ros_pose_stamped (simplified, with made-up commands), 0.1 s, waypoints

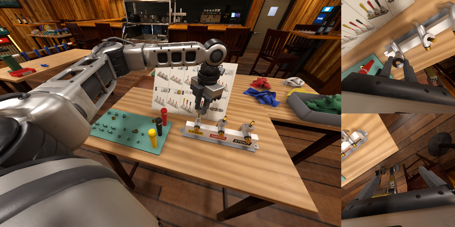R 377 -281 311, 0 0 -100, 0 -100 0, 110. L 471 148 159, 0 0 -100, -44 -90 0, 29. Base. Head 34 42. Camera 109 47 456, 61 42 -67, 57 -82 0
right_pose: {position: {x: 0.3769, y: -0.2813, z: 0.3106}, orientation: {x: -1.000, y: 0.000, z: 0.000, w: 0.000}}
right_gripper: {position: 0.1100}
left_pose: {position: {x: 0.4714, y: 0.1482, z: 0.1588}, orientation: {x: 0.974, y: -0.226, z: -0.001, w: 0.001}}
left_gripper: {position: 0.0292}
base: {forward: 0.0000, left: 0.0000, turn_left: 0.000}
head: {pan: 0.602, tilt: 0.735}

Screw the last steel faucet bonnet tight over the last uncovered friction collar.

right_pose: {position: {x: 0.3759, y: -0.2813, z: 0.3104}, orientation: {x: -1.000, y: 0.000, z: 0.000, w: 0.000}}
left_pose: {position: {x: 0.4711, y: 0.1483, z: 0.1418}, orientation: {x: 0.973, y: -0.231, z: -0.001, w: 0.000}}
left_gripper: {position: 0.0008}
base: {forward: 0.0001, left: 0.0000, turn_left: 0.001}
head: {pan: 0.600, tilt: 0.733}
